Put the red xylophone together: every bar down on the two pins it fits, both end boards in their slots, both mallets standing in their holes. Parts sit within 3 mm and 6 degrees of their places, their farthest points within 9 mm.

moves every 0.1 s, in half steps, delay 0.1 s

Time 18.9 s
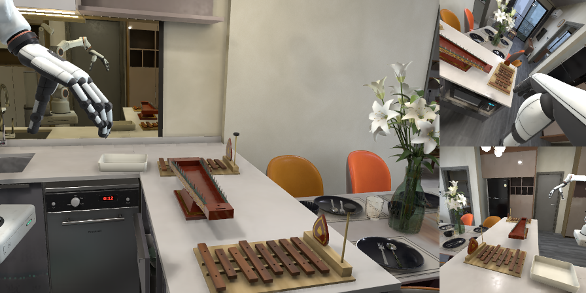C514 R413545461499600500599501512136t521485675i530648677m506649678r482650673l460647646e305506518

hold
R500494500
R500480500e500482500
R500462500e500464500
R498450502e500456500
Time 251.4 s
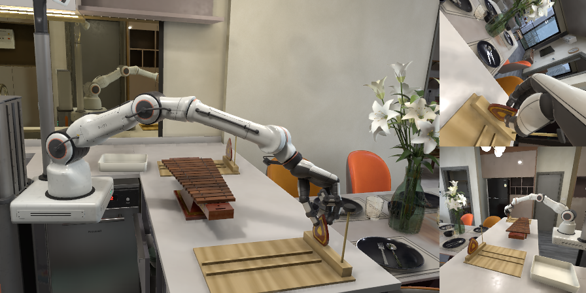C514 R584619513515591462596495528018t521547676i534587677m509587677r486557593l470556584e444542546

Rm500503501l500500502
Ri500501500r500500501l500500501
hold
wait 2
R498496502
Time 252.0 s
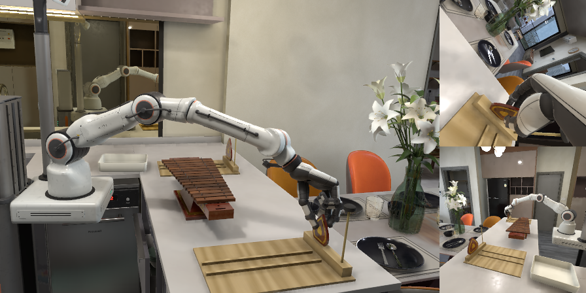C514 R584621513516591462596495528021t521545676i534588678m509588678r486557594l470555585e444542546

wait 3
Rt500504500i500494500m500495500
hold
Rt500504500i500494500m500495500
Rt500504500i500494499m500495500
Ri500494500m500495500
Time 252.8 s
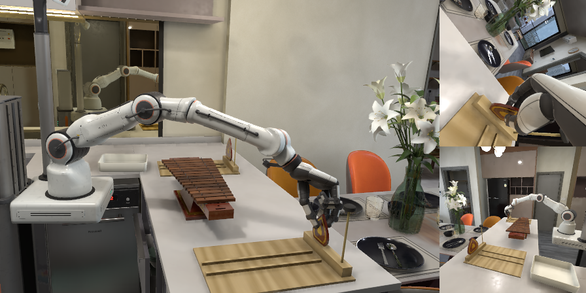C514 R584621513516591462596495528013t521548676i534582678m509584678r486557594l470555585e444542546

Rt500504500i500495500m500495500
Rt500504500i500499500m500495500
Rt500499500i500501499m500495500
Rt500506498i499495498m500498498r500500499l500500499
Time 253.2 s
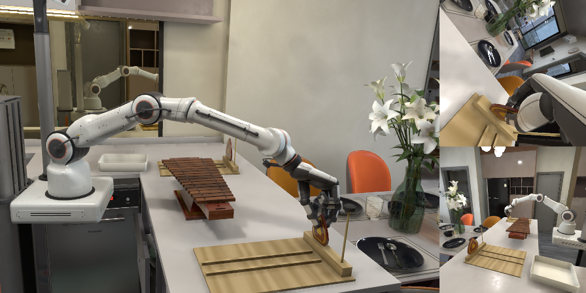C514 R584621513516591462596495528005t521551677i534577679m509578678r486557594l470555585e444542546

Rt502517494i498490497m499494496r500500496l500501497
Rt503528490i497486496m499490494l501501496
Rt503529489i497486495m499488494r500500496l501501496
R496488502r500500496l501501496
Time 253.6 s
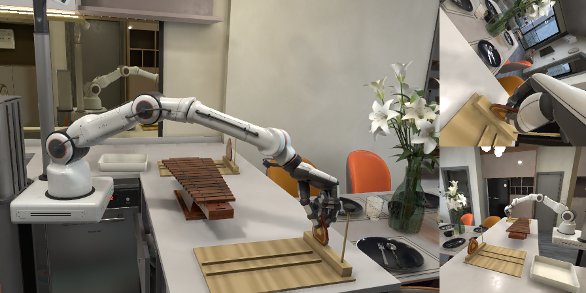C514 R584621513516591462596495528002t521552676i534576678m509577677r486557592l469556583e444542546

R496474502i496485494r500500496
R498456500500502500500r500501496l501501497
R496442500502508500500r500501496l500501497
R494430501506518501500
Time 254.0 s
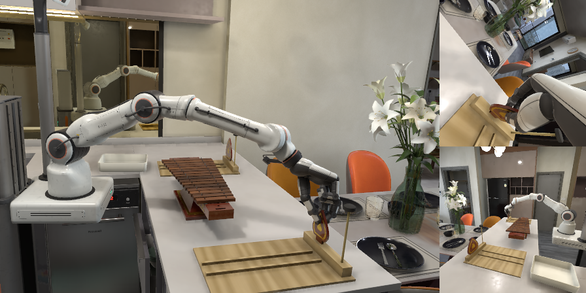C514 R584616513516591462596495528001t521553676i534575678m509576677r486557586l470557578e443541546

R488420503508528501500r500501496l500501497
R479418504508534501500
R471426505506534501500r500501497l500501497
R465436504506536501500
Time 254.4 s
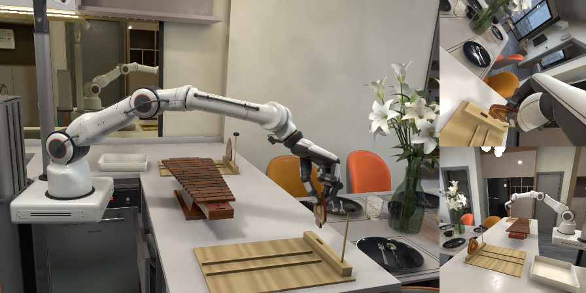C514 R582603513510593465599494513001t521553676i533575678m509576677r486558582l469559574e442537549

R459446506506536501500r499502498
R453454507504536502500
R449462509504536502500
R445470510502536504500
